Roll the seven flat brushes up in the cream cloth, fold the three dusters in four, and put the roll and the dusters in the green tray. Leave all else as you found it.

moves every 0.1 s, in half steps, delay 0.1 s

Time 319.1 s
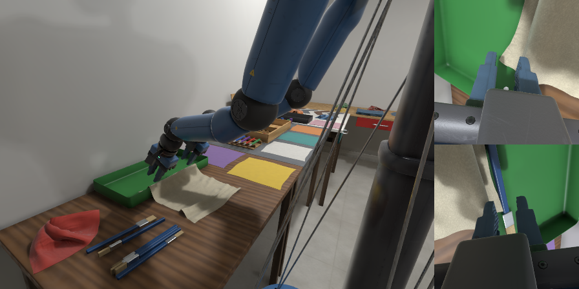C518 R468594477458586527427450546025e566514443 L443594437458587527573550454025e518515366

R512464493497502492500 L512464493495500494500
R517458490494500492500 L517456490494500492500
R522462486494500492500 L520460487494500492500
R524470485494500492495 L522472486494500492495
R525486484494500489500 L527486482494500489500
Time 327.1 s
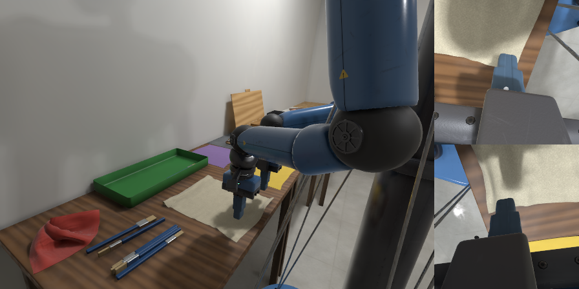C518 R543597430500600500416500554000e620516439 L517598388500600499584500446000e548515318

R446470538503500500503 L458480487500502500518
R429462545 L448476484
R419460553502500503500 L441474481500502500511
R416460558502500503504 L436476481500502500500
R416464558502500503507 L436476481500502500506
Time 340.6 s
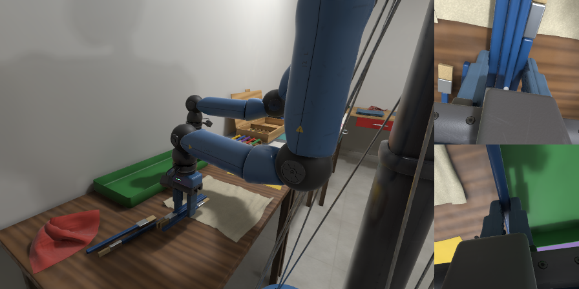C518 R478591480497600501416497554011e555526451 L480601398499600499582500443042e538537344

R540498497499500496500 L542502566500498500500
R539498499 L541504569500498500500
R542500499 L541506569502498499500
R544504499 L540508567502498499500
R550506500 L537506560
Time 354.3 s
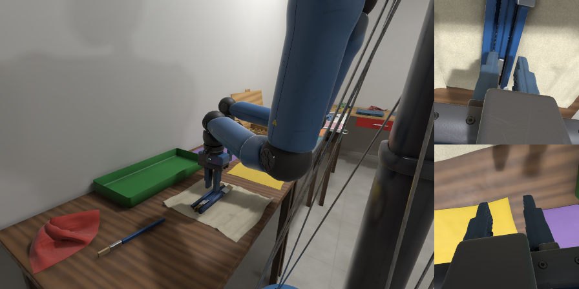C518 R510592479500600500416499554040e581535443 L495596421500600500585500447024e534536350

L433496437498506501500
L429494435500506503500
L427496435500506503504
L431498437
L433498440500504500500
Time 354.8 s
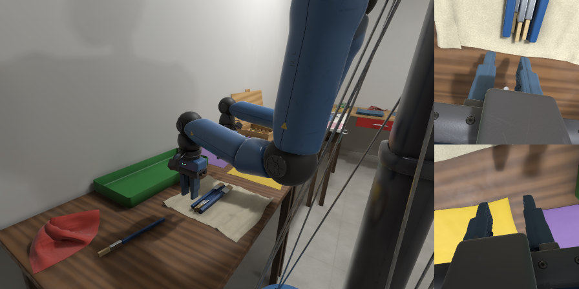C518 R510592479499600500416499554040e581535443 L478594405500600500582500443028e534536348

L437502442500506500500
L438506444498506501500
L435512443498506501500
L435516443498506501500
L439518445498506501500
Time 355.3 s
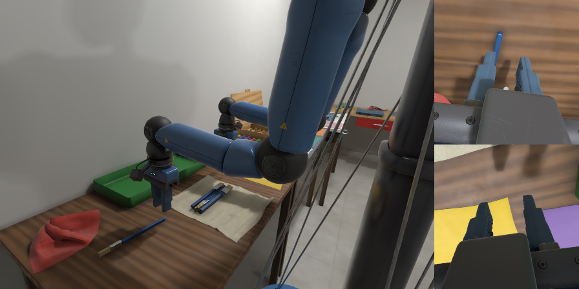C518 R510592479499600500416499554040e581535443 L460596389500600500580500439028e529536349

L446520451
L458520464500504500500
L472520476501504502500
L485520486
L495522494498500501500
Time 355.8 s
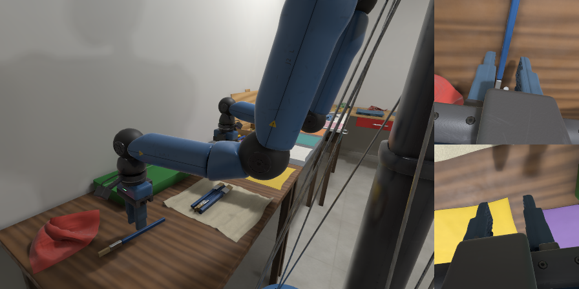C518 R510592479500600500416499554040e581535443 L446602377500600501577501436028e522535351

L498522497
L498522497
L498522497
L499520498
L500514500
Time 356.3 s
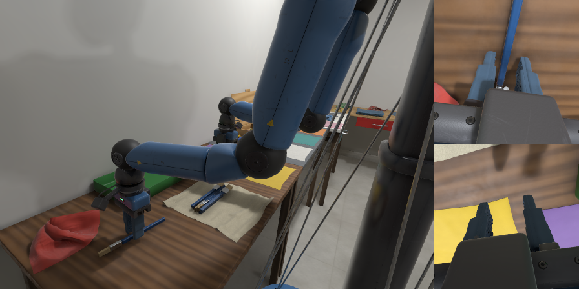C518 R510592479500600500416499554040e581535443 L446608377500600500577500436028e520535351

L500508500
L500504500
hold
hold
L502500499500500500472
hold
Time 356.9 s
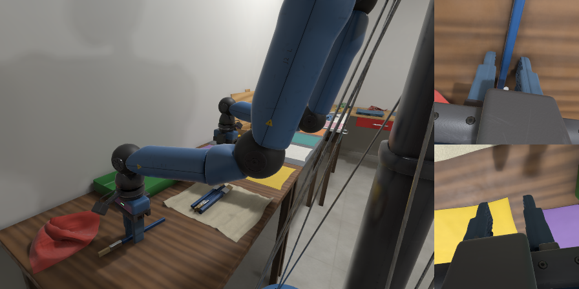C518 R510592479500600500416499554040e581535443 L446610377500600500577500436028e520535351

hold
hold
hold
hold
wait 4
L500492500
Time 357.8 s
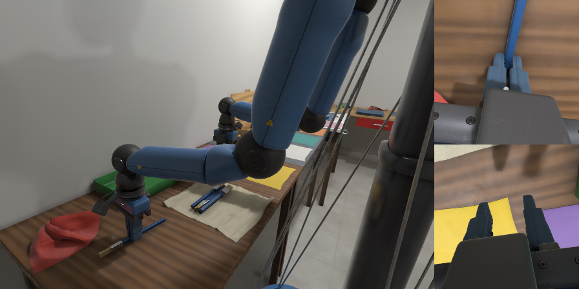C518 R510592479500600500416499554040e581535443 L446610376500600500577500436008e520535351

L500484500
L501476502
L501472502
L501470502
L504470505
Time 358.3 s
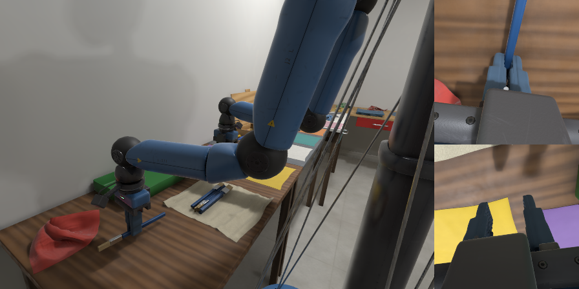C518 R510592479500600500416499554040e581535443 L446604377499600500577500436008e521535351

L509472508
L515476514
L523478520
L530480527500498500500
L534482532
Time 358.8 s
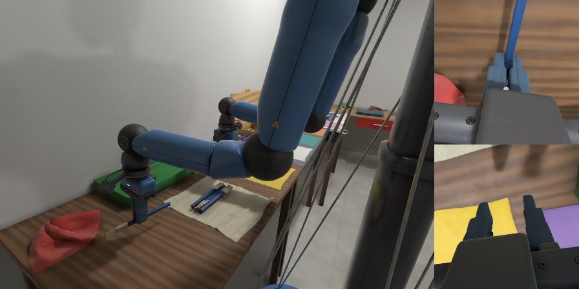C518 R510592479500600500416499554040e581535443 L450598381499600500577500436008e524536350

L538486534500498497500
L541490539500496497500
L544494542500496500500
L551496545500496500500
L554496549502496499500
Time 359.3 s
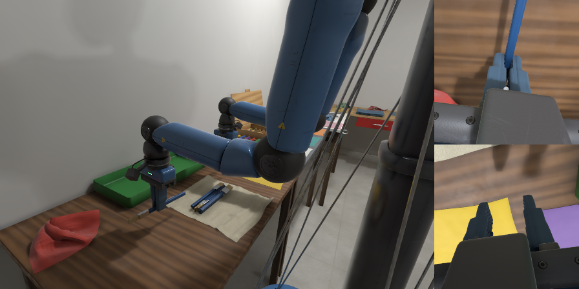C518 R510592479500600500416499554040e581535443 L463595392500600499579500439008e530536349

L558494554502494499500
L559496556500494500500
L559498556500496500500
L558498554502496499500
L555498554502496499500
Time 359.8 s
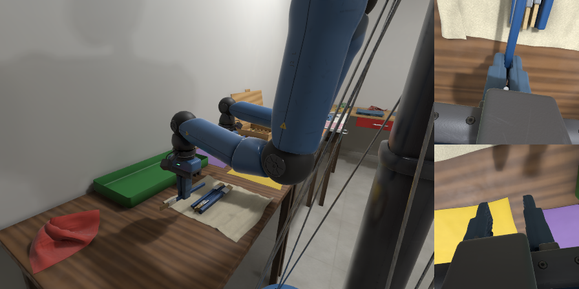C518 R510592479500600500416499554040e581535443 L479594407500600500582500443008e533536349

L552500553502496499500
L548502551
L548506551500498500500
L547512553500498500500
L543516548502498499500
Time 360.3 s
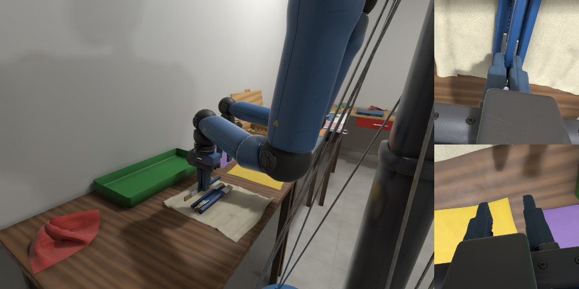C518 R510592479500600500416499554040e581535443 L493595422499600499583500445008e532536352

L533518538
L523518528
L512516513
L505514504
L501516502
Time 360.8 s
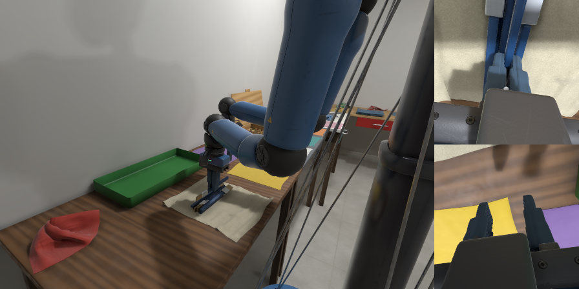C518 R510592479500600500416499554040e581535443 L499600428500600500584500445008e532536355

L501516502
L501514502
L500512500
L500510500
L500506500
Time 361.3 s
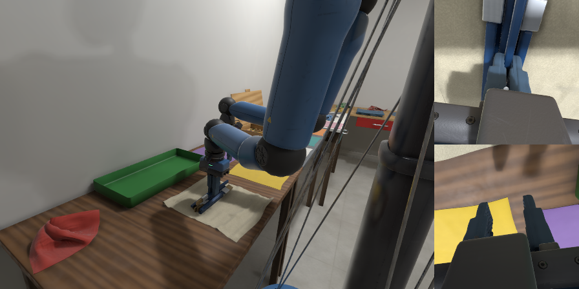C518 R510592479500600500416499554040e581535443 L499604428500600500584500445008e532536356

L500502500
L500500500500500500510
L500500500500500500508
hold
hold
hold
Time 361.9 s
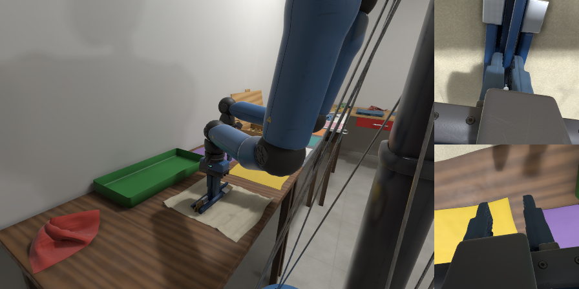C518 R510592479500600500416499554040e581535443 L499605429500600500584500445018e532536356

hold
hold
hold
hold
hold
L500492500
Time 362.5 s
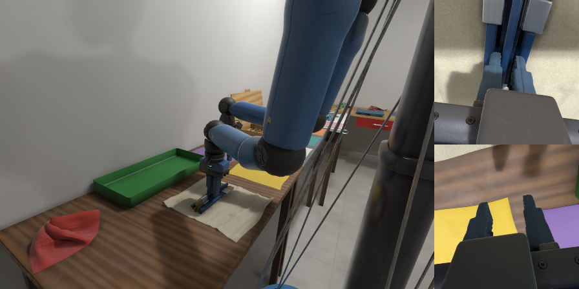C518 R510592479500600500416499554040e581535443 L499605428500600500584500445016e532536356

L500486500
L500478500
L500472500
L500472500
R499500498 L499478498500500500508
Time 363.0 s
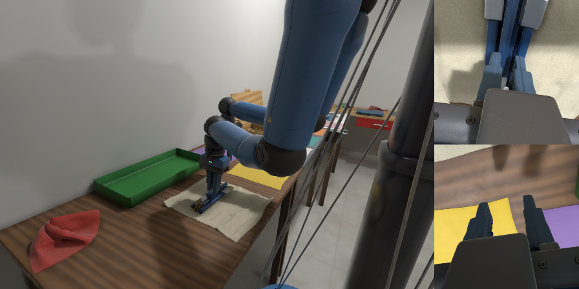C518 R510592479500600500416499554040e581535443 L499599428500600500584500445016e532536355

R495500496 L490484497
R488500491500500500503 L479488496498498501515
R478502484 L464490495
R470504477500500500505 L451492491500500500523
R465506473 L443494490
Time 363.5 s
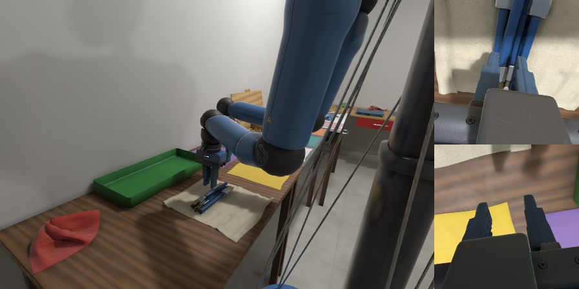C518 R506592476500600500416499554045e579535443 L493595427500600500584500446034e530536357

R464506469 L440494490500500500507
R466506471499502498500 L443494490
R470506473 L451498491
R474510475 L459502495
R475512476 L464506499
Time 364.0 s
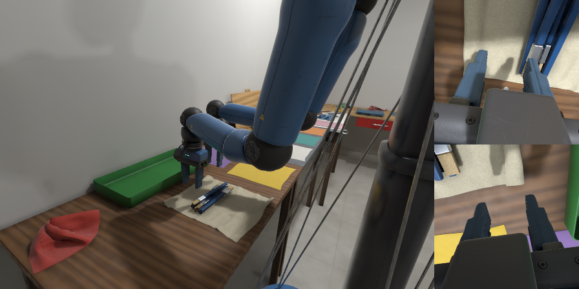C518 R497595469501600500416500555045e572533443 L478595425500600500584500446046e525534361

R475514474 L466512501
R475516474 L466516501
R478518477 L470518500
R479516478 L473518500
R485510484 L480514500
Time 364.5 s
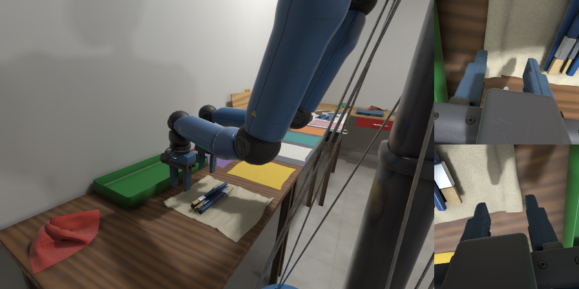C518 R491599463501600500416501555045e568532443 L469598425500600500584500446046e521533364

R492508489 L488508501
L497504500
hold
L500500500
hold
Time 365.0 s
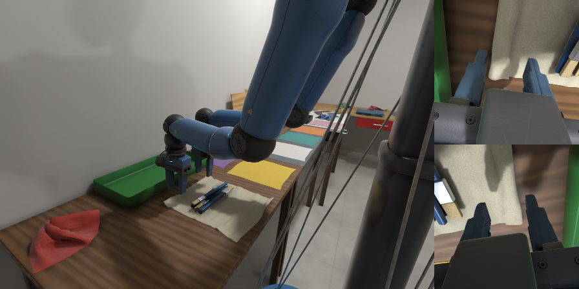C518 R489601460500600500416500555045e566531443 L466601425500600500584500446046e519533365

R500500500 L500500500500500500497
R500504500 L500504500500500500497
R498510501500498500497 L498510501
R498516501 L497518502
R497522502 L495522504500500500497
R497522502 L495520504
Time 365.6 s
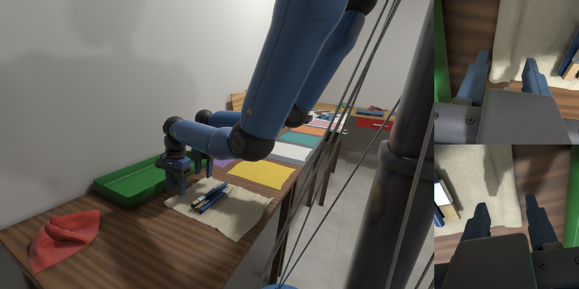C518 R488603460501600500416500554045e565531443 L466603425500600500584500446043e518532366

R498520501 L497518502
R500516500 L500516500
R500512500 L502512499
R502510499 L500510500
R500510500 L500510500
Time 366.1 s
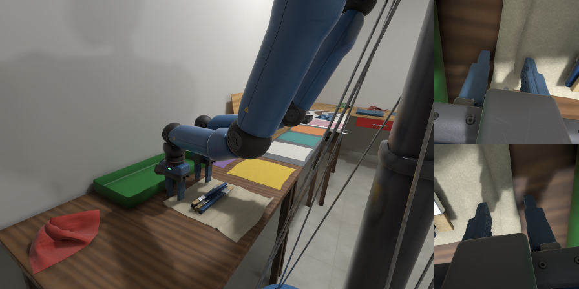C518 R488608461501600500416501554042e563531443 L465608426500600500584500446040e517532368

R500508500 L500506500
R500504500 L500504500
hold
hold
hold
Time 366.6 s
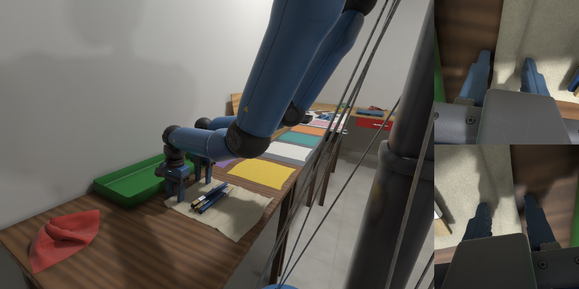C518 R488610461500600500416500554042e563530443 L465610426500600500584500446040e517532368

R500502500 L500502500
R500506500 L500504500
R500508500 L500504500
R500508500500502500497
R500508500500502500497 L500504500
hold
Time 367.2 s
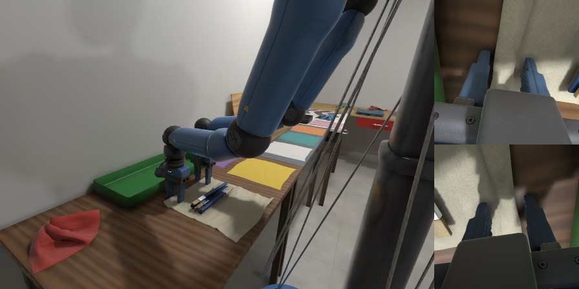C518 R488610461501600500416501555042e562530444 L465610426500600500584500446040e516531368

R500508500501500502492 L500504500500500500495
L500506500
R500506500
hold
L498504501500500500497
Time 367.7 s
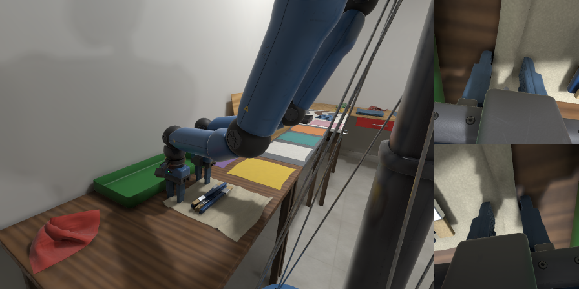C518 R488610461500600500416500555034e562530444 L465610426500600500584500446035e516531368

R500508500
R500508500500500500493 L497504500500498500496
hold
hold
R500508500500500500504 L498506501
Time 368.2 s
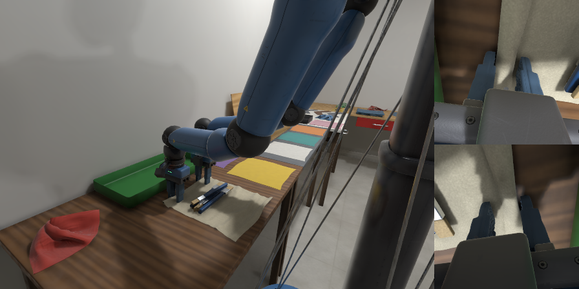C518 R488610461501600500416501554028e562530444 L465610426500600500585499447028e516531368

hold
L498504501
R498508501501500502495 L498504501501500502493
hold
R500508500501500502493
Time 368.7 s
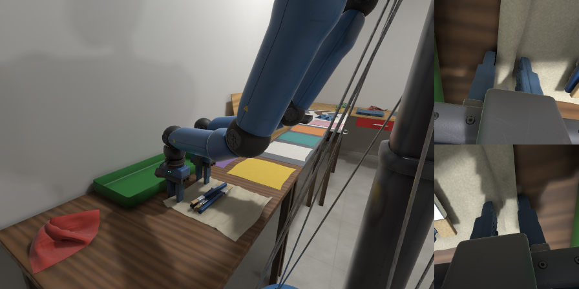C518 R488610461501600500416501554028e562530444 L465610426500600500585500447028e516531368

R500508500500500500504 L498506501500502500504
hold
L497504500
R501508502501500502494 L499504498500498500494
hold
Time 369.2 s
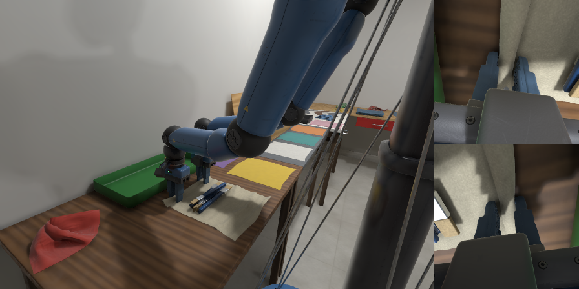C518 R488610460501600500416501554022e562530444 L465610426500600500584500446022e516531368

R501508502 L500506500498500501494
R501508502500500500500
hold
hold
R498508501500500500495 L497504500500500500494
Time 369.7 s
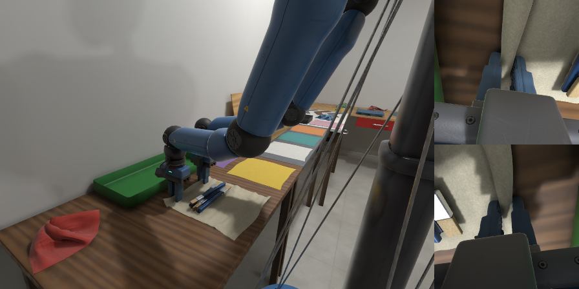C518 R488610460500600500416500554016e562530444 L465610426500600499584500446017e516531368

hold
R501506502 L498506501
hold
R500506500500500500496 L498506501500500500497
R500508500 L498504501500500500497
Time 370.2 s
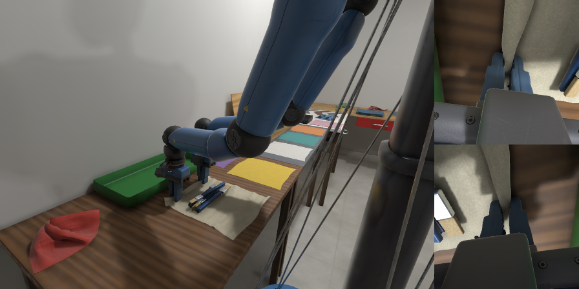C518 R488610460500600500416500554008e562530444 L465610426500600500584500446007e516531368

hold
hold
R501506502 L499506498500500500495
hold
hold
R501508502
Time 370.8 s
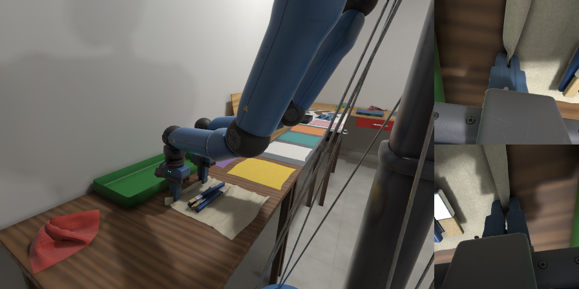C518 R488610461500600500416501554008e562530444 L465610426500600500584500446003e516531368

hold
hold
hold
hold
hold
R500506500
hold
hold
R501508502
hold
hold
R501506502
L500508500
hold
R500508500 L499506498
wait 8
R501506502
hold
R500508500
hold
hold
hold
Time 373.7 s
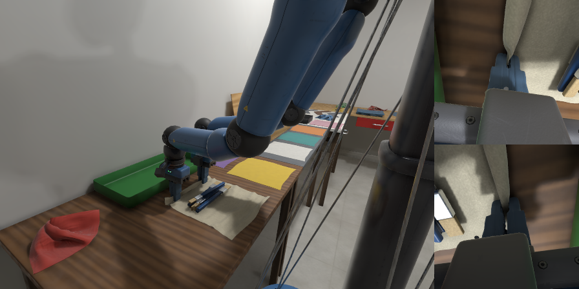C518 R488610461500600500416501554008e562530444 L465610426500600500584500446003e516531368

R501506502
L499508498
hold
R500508500 L499506498
hold
hold
R501506502
hold
hold
hold
R500508500
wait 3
L500508500
R501506502
L499506498
hold
R500508500
hold
hold
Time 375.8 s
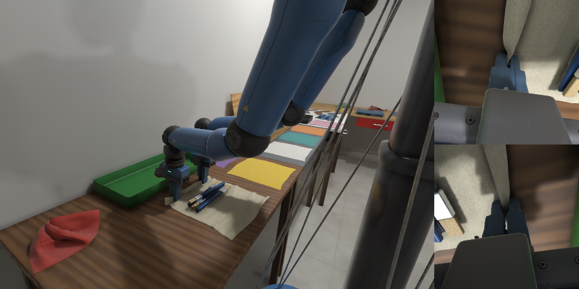C518 R488610461500600500416501554008e562530444 L465610426500600500584500446003e516531368

R503502500501500502500 L502500499501500502500
R503496500504500505500 L503494498502500503500
R504486499504500505500 L505484496502500506500
R508476497504498505500 L506476495502500506500
R509470496505498506500 L508472494505500506500
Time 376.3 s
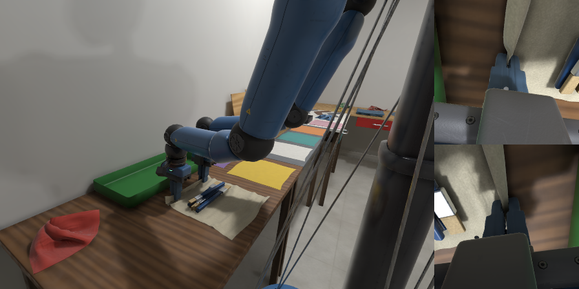C518 R488608460497600502416496554007e567532442 L466607426497600502584504446003e519533365

R511472494505500506500 L508472491505500506500
R510474493506500508500 L510474493503502508500
R511476494506500508500 L511476492504500509500
R514476492506500511500 L513478490507500510500
R516478491506500511500 L516478491507500510500
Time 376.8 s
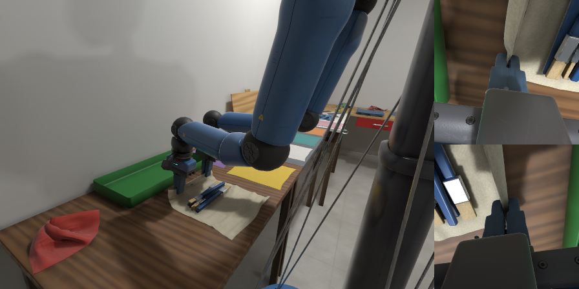C518 R491601459490599507416488553007e574534440 L469601424490599506584512447003e525535360

R519478488507500510500 L517478490506500511500
R519480488507500510500 L519480488507500512500
R517484490507500510500 L519482488507500510500
R517484490506500508500 L516484488506500508500
R517486490504500509500 L516486488504500509500
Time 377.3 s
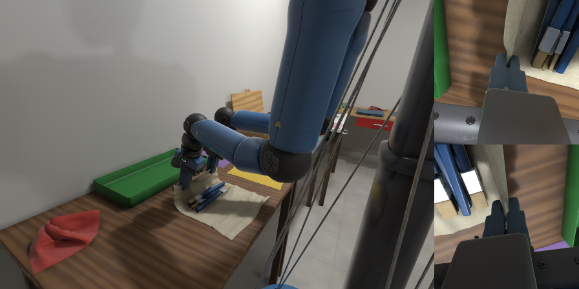C518 R496595455480597513418476552007e587536437 L474595420480597513582524448003e534536349

R517488490504500509500 L517488490504500509500
R517488490505500506500 L517488490505500506500
R517490490505500506500 L516490488505500506500
R517492490504500505500 L514492489504500505500
R517494490502500503500 L516494491502500503500
